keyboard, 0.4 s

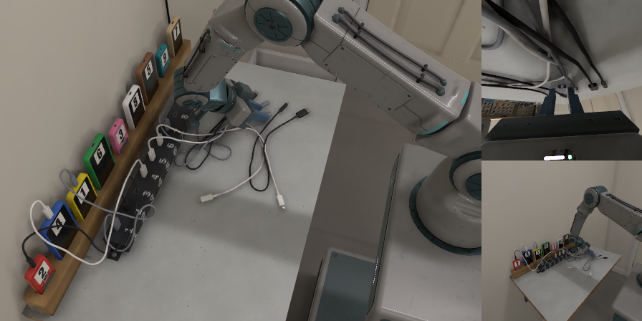R 40 872 762, 63 71 31, -44 1 90, 24. Base. Camera 891, 0 81 58, 100 1 0

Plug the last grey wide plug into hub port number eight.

> f2 x5
